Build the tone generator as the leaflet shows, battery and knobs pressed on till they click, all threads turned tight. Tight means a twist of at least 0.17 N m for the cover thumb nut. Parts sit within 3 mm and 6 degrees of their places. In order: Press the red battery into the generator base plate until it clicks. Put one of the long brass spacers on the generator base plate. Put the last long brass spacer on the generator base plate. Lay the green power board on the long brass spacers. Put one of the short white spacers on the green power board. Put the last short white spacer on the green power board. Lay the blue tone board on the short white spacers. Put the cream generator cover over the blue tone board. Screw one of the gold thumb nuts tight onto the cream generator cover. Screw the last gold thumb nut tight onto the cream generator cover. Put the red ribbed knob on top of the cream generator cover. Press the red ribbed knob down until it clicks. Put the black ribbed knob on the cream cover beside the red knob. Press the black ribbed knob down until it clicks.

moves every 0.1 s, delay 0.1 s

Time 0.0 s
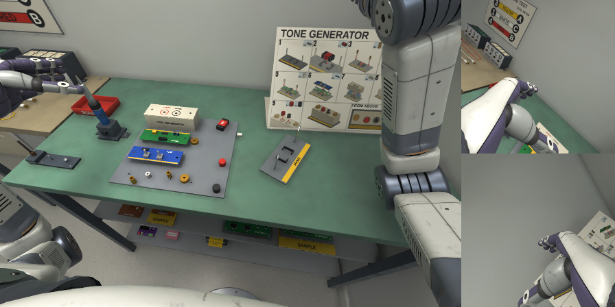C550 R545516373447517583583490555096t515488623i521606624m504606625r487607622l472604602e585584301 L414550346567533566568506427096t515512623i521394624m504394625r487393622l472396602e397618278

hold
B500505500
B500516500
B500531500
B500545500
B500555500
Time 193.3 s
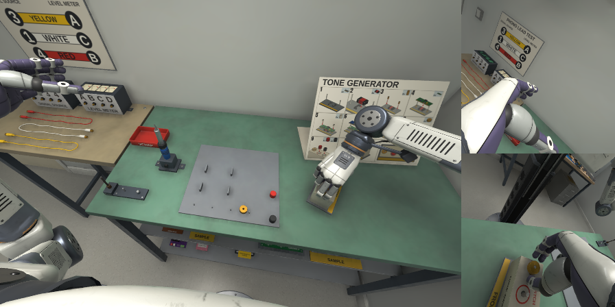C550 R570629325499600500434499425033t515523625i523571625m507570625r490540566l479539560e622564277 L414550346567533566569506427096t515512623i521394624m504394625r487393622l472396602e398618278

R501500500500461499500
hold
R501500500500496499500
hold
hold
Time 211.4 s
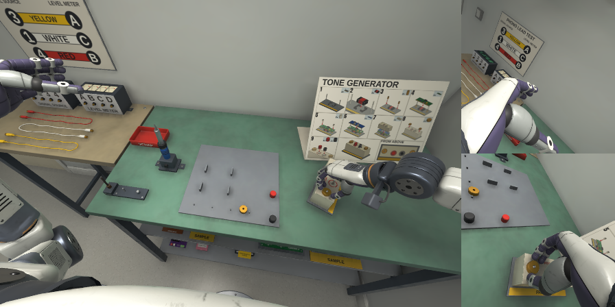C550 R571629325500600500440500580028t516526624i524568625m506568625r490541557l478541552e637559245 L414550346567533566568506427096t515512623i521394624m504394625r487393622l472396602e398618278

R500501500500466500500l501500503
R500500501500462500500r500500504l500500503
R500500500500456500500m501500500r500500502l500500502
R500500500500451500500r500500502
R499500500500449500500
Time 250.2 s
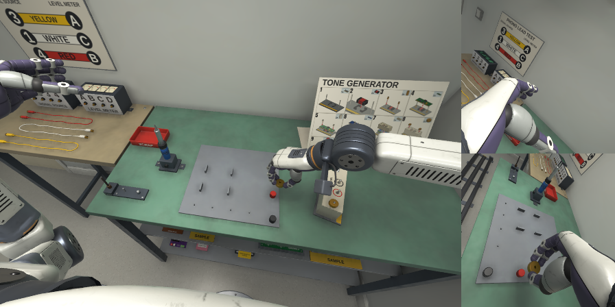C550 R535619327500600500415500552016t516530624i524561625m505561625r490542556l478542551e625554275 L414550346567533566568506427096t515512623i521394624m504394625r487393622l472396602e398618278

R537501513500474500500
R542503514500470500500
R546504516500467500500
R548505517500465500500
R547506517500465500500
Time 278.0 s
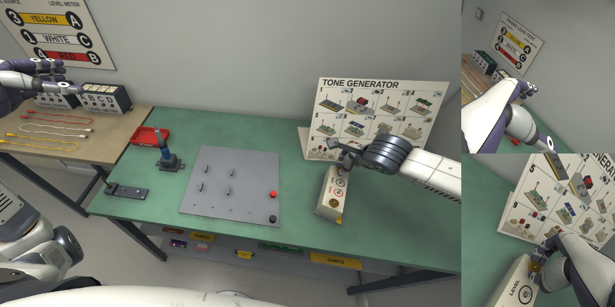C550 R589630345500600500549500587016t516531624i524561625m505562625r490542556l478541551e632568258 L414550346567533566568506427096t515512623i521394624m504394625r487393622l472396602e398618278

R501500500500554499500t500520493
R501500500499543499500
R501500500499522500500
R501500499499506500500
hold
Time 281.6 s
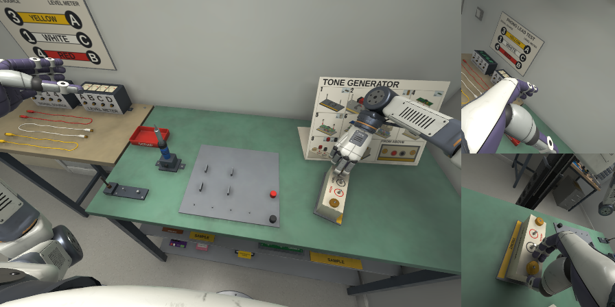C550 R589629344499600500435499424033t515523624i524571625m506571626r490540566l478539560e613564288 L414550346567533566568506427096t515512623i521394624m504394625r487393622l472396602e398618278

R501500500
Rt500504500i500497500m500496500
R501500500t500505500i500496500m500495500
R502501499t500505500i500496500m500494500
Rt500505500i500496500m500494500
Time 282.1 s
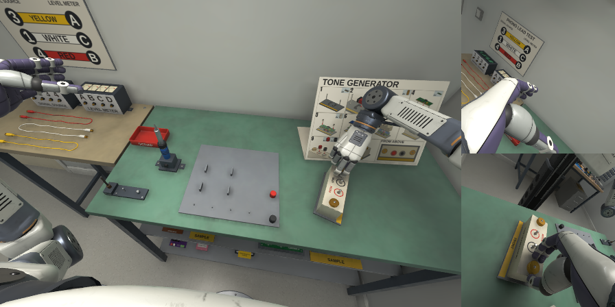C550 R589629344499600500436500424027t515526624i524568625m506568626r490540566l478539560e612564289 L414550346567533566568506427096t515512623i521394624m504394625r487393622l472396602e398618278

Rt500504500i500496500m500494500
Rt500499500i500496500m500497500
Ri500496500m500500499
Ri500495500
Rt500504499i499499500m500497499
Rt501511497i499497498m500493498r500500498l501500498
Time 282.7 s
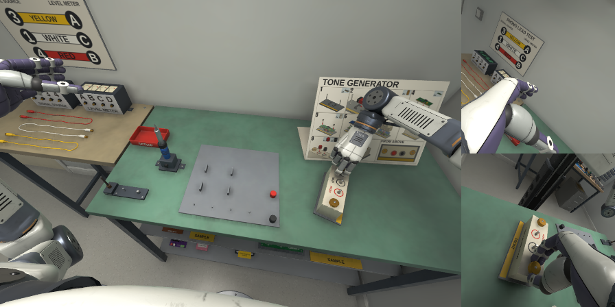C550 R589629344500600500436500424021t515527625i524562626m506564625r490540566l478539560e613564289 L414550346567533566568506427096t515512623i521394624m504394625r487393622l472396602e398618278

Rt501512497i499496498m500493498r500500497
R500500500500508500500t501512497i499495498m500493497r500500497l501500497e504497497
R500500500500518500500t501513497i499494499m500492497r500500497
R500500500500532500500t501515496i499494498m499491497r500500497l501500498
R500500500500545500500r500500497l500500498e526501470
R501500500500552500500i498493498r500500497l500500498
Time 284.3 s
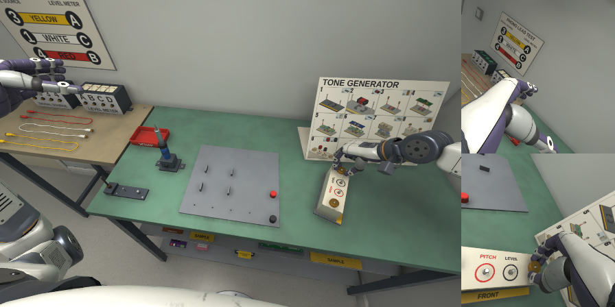C550 R589630344500600500448500586016t516531624i523562625m506562625r490542557l478542551e635556253 L414550346567533566568506427096t515512623i521394624m504394625r487393622l472396602e398618278

R501501500500535500500t499514495i499493497m500491496
R501500500500536500500t500516495i499492497m500490496
R501500500500541500500t500518494i498491497m499488495
R501500500500548500500m499489495
R501500500500551499500t500519494m499488495
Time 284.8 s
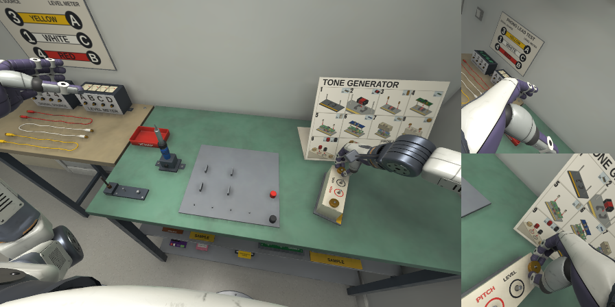C550 R589630344500600500510500600016t515531624i524562625m507562625r490543556l478542551e634558255 L414550346567533566568506427096t515512623i521394624m504394625r487393622l472396602e398618278

R501500501500554499500
R501500500500554500500
R501500500500553500500t500514496i499494498m500491496e475511541
R501500499499539499500t500515495
R500499499499518499500t500514496m500492497
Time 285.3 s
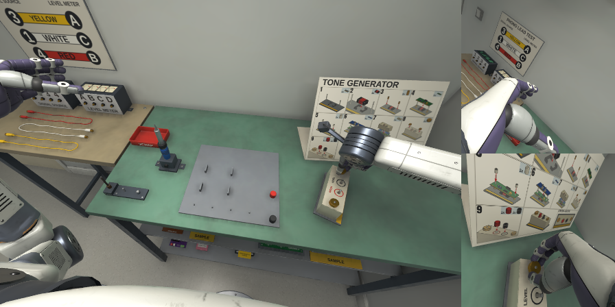C550 R589630344499600501586500551016t515530624i524561625m506562625r490543556l478542551e625565273 L414550346567533566569506427096t515512623i521394624m504394625r487393622l472396602e398618278

Ri499495499
Rm500491496
Rt500516495i499494498
Rt500511497i499496498m500493497
Rt500502500i500499500m500498500
Rt500498500i500502500m500501500
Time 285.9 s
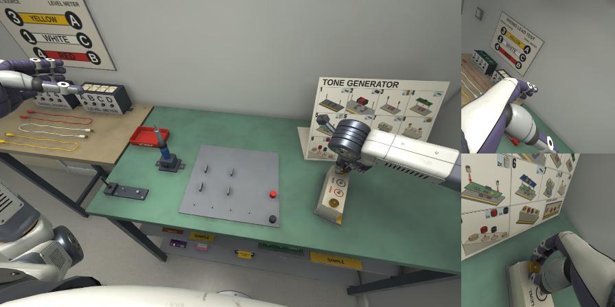C550 R589630344500600500593500537018t515529624i524562625m507563626r490543556l478542551e623565276 L414550346567533566568506427096t515512623i521394624m504394625r487393622l472396602e398618278

R500499500t500497500i500504500m500504500
R500499500500497500500t500494500i500507500m499508500r500500501l500500501
R500499500500488500500t500494500i499507500m499508499r500499504l500498503
R500500500500477500500t500497500m500504499l501498505
R501500500500463501500r500498506l500499503e518490472
R501500499500452501500r500500504l501498503
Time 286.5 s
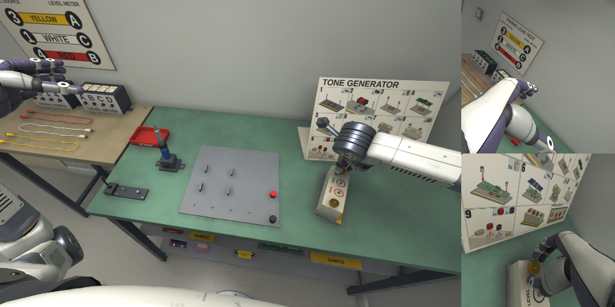C550 R589630344500600500586500552033t515523624i524571625m506571625r490542559l478540554e625565273 L414550346567533566568506427096t515512623i521394624m504394625r487393622l472396602e398618278

R501500499501447500500r500501503l501499503
R500500499501447500500r500500502l501499504
R500500500500451500500r500500502l500500502e512489471
R500500500500455501500l500500502e507486482
R500499501500460501500r500499501
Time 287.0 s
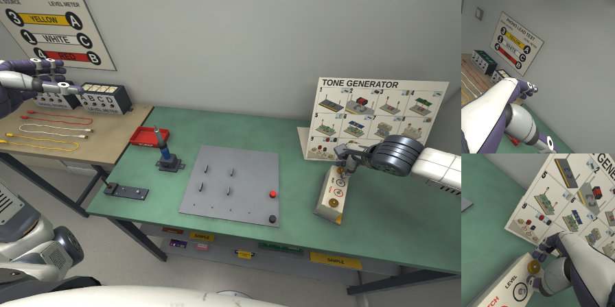C550 R589630344501600499514501599033t515523624i523571625m506571625r490541564l479539559e634560255 L414550346567533566568506427096t515512623i521394624m504394625r487393622l472396602e398618278

R500499501501464501500r500499501
R501500500501467501500
R501500500500468500500
R501500501500467500500e497500510
R500500501500467500500
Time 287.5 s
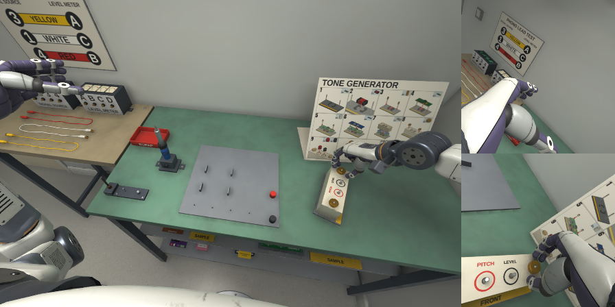C550 R590630344501600500452501588033t515523624i523571625m506571625r490540566l479539560e635556253 L414551346567533566568506427096t515512623i521394624m504394625r487393622l472396602e398618278

R499500501500466501500
R499500499500460501500e492509520
R499500500500454500500
R499499501501449500500
R499500500500447500500e477508543
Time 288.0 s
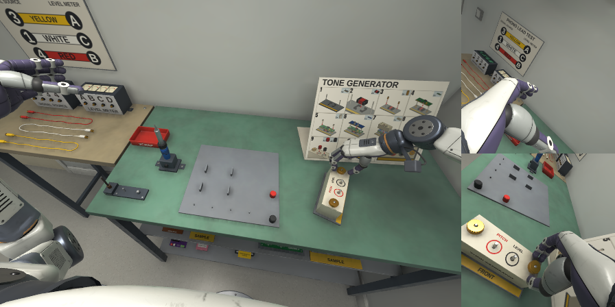C550 R590630344500600500408500538033t515523624i523571625m506571625r490540566l479539560e631559263 L414550346567533566568507427096t515512623i521394624m504394625r487393622l472396602e398618278

R500501500500447500500
R500500500500447500500
R500501500500446499500e468500541
R500500500500448499500
R500499500499465499500
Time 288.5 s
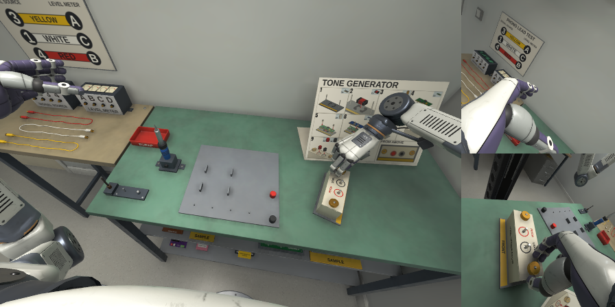C550 R589630344499600501415499447033t515523624i523571625m506571625r490540566l479539560e618563283 L414550346567533566569507427096t515512623i521394624m504394625r487393622l472396602e398618278

hold
R502501500500497498500
R502501500
hold
Rt500505500i500496500m500496500
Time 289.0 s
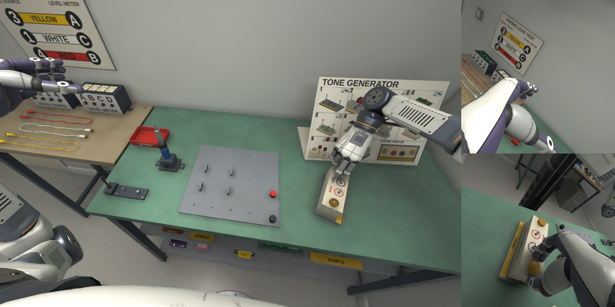C550 R589629344500600500436500423033t515523624i523571625m506571625r490540566l479539560e612562289 L414550346567533566568507427096t515512623i521394624m504394625r487393622l472396602e397618279

R501501500
Rt500505500i500496500m500496500
Rt500505500i500496500m500496500
Rt500504500i500496500m500496500
Rt500499500i500496500m500496500
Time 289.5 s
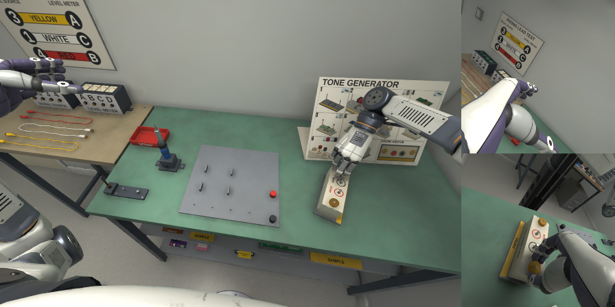C550 R590630344500600500436500423022t515529625i523566625m506566625r490540566l479539560e612562289 L414550346567533566568506427096t515512623i521394624m504394625r487393622l472396602e398618278

Ri500495500m500501500
Rt501505499i500499500m500499500
Rt502514496i499496498m500495498r500500498l500500498
Rt502518495i499494497m499493497r500500497l501500497
R500500500500504500500t501515495m499493497r500500497
R500500500500513500500t501514496i499493498r500500497l501501497
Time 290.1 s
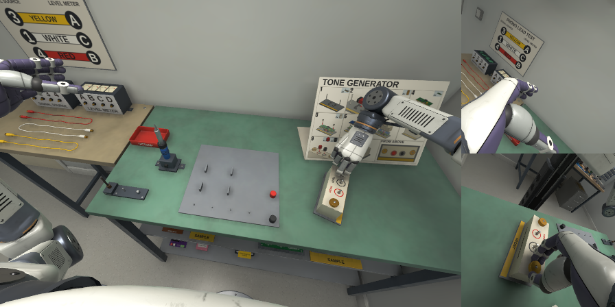C550 R590630344500600500436500424018t515531624i523563625m506564625r490540564l479539558e612562289 L414550346567533566568506427096t515512623i521394624m504394625r487393622l472396602e398618278

R500500500500526500500r500500497e515499483
R500500500500541500500r500500497l500500498
R500500500500550500500r500500497l500500498e530498462
R500500500501553501500t501515496i499493498m500492497l500500498
R500500501501554501500r500501497l500501498e529493455
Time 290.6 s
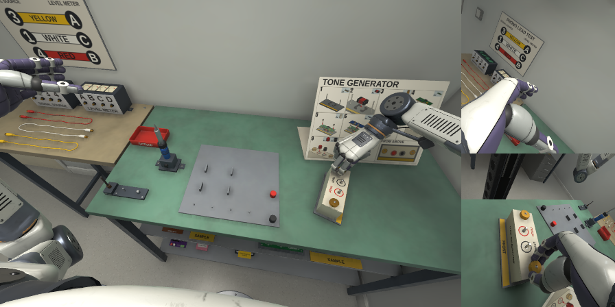C550 R590630344501600500406501467017t515531624i524563625m506564625r490540559l479540554e621562279 L414550346567533566568506427096t515512623i521394624m504394625r487393622l472396602e398618278

R501500501500554500500t501517495i499492498l500501498
R501500501500551500500t501519493i498491497m500490496
R501500501501546500500t501519493i498490497r499501499l500501499e514488470
R501500501501542500500
R501500502501537500500r500502499l500501499
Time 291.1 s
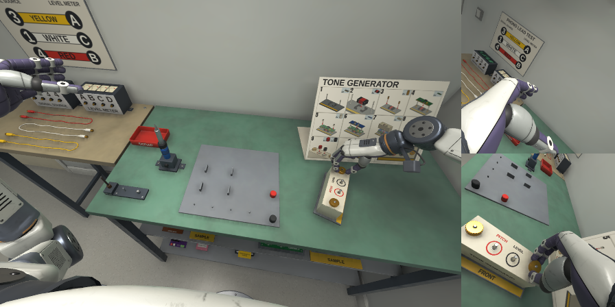C550 R590630344500600499417501555017t515532624i523563625m507564625r490541557l478541552e633558259 L414550346567533566568506427096t515512623i521394624m504394625r487393622l472396602e398618279

R502500502501533500500e504487491
R502500501500532500500
R501500501500532499500e502502494 Le500500500
R501501501500533499500t501518494e501514494
R502500501500534500500t501513496i499494498m499493497
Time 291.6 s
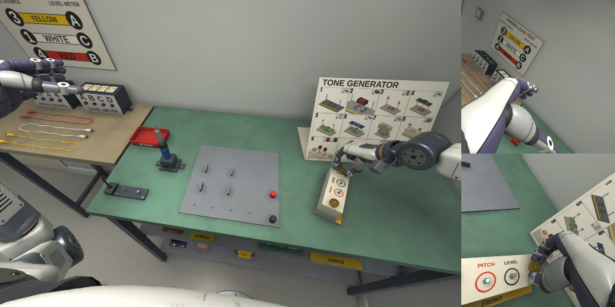C550 R590630344500600500463500593017t515532624i523563625m507564625r490543556l478542551e635554253 L414550346567533566568506427096t515512623i521394624m504394625r487393622l472396602e398618278

R503500501500536500500
R502500501500541499500t501514496i499493498m499492497
R502500501500547499500i499494498
R501500502500551500500e486508534
R501500501500553500500t501514496
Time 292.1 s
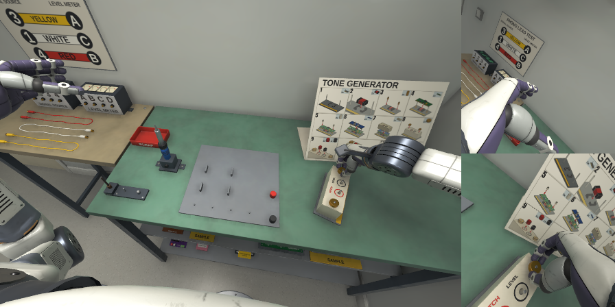C550 R590630344500600500531500595017t515531624i524563625m506564625r490543556l478542551e633560257 L414551346567533566568506427096t515512623i521394624m504394625r487393622l472396602e398618278

R501500501500554499500t501516495i499493498
R501500500500551499500t501519494i499492498m500491497e476508540
R501500500500534499500t502521493m500490496
R501500499499515499500t502518494i499493498m500491496
Rt503514496i499496498m499493497
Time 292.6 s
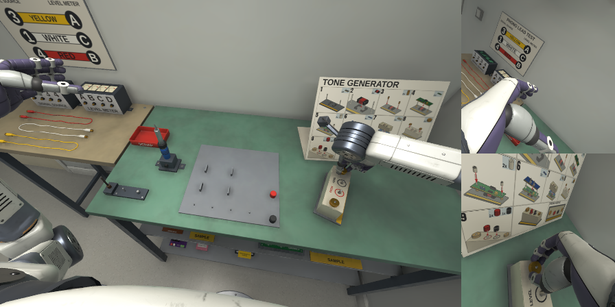C550 R590630344500600501592500540017t513531624i524562625m506564625r490543556l478542551e624563275 L414550346567533566569506427096t515512623i521394624m504394625r487393622l472396602e398618278

R501500499t503516495i499495498m499492497
Rt503519494i499493498m499491496
Rt501511497i499496499m500495498
R501499499t500501500i500499500m500499500
R501498499t500498500i500502500m500502500
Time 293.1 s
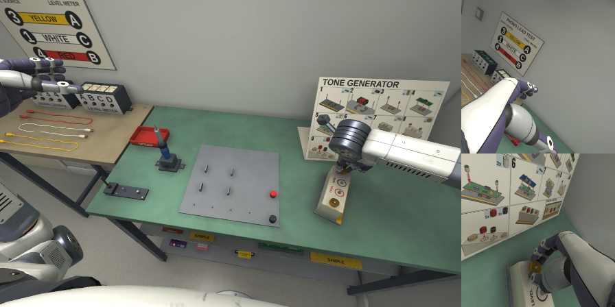C550 R590630344501600500593499537018t514531624i524562625m506564625r490543556l478542551e623564277 L414550346567533566568506427096t515512623i521394624m504394625r487393622l472396602e398618278

Rt500496500i500504500m500504500
R500499500500495501500t500494500i500507500m500507500r500499502l500499501
R500500500500486501500t500494499m500505500r500498504l500498504
R500501500500474500500t500496500r500497505l501497504
R500501500500460500500t500499500r500499506l501499505
